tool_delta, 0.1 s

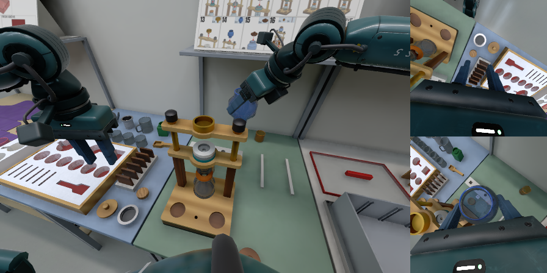R 105 197 385, -35 81 48, 80 -1 60, 79. L -231 252 233, -1 100 0, -100 -1 2, 38. Base. Head 6 39. Camera 1276, 0 63 78, 100 0 0

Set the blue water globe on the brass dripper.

R534470469502501498490 L500500500
